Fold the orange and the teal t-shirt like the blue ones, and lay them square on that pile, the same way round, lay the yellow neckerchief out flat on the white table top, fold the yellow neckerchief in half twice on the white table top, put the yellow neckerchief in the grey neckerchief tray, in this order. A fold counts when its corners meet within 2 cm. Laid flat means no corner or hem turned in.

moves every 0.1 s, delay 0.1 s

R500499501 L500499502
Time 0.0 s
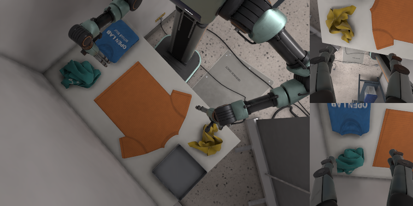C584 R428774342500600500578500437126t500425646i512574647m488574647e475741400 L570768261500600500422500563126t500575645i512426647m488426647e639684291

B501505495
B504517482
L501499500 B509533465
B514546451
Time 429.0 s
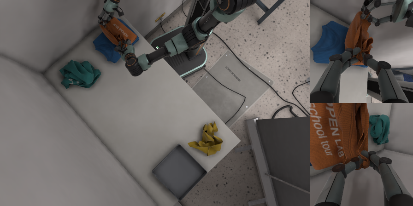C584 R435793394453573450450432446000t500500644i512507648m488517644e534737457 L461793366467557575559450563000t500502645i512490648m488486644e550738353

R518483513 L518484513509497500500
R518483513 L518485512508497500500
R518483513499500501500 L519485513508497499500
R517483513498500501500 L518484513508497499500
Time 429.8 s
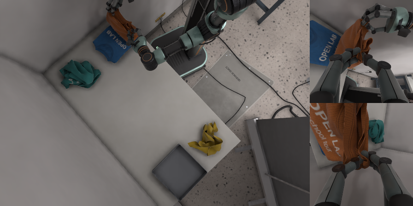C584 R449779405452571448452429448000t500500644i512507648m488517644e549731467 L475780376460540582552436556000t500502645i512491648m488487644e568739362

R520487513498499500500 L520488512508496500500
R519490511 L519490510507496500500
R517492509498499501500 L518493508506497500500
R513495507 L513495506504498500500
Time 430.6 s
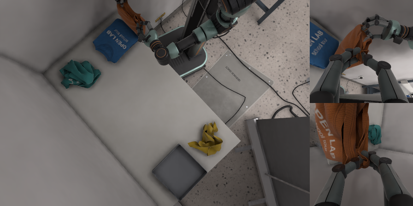C584 R461772412452568445454427450000t500500644i512507648m488517644e560723477 L486774383454528584548428550000t500502645i512491648m488487644e581737368

hold
hold
hold
hold
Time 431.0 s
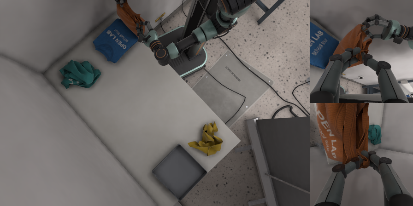C584 R460773412452568445453427450000t500500644i512507648m488517644e560723477 L486774383454528584548428550000t500502645i512491648m488487644e581737368

hold
hold
hold
hold
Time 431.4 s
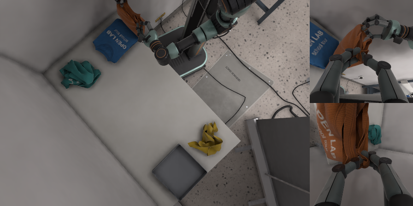C584 R460773412452568445453427450000t500500644i512507648m488517644e560723477 L486774383454528584548428550000t500502645i512491648m488487644e581737368

hold
hold
hold
R501501501 L501501501
R501504501500500499500 L501504501
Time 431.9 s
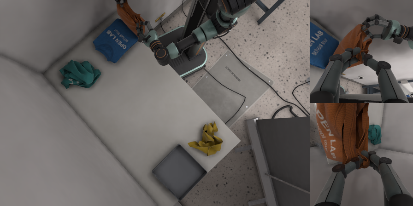C584 R460773412452568445454427450000t500500644i512507648m488517644e560723477 L486774383454528584548428550000t500502645i512491648m488487644e581737368

R501508502501500499500 L501508501
R499511501501500499500 L499511500499501500500
R493511497501500499500 L493510497497502500500
R487509492501501500500 L488509493495503500500
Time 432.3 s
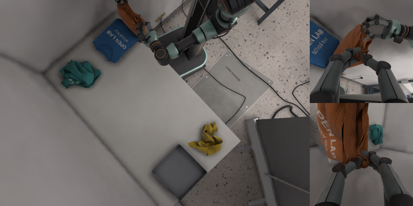C584 R461776412453569445453428449000t500500644i512507648m488517644e559723478 L486777383454528584548428550000t500502645i512491648m488487644e581737368

R484507489502501500500 L485506491495503499500
R484506489 L484505489495503499500
R484505489 L484505489496503500500
R486506490 L485506490496503500500
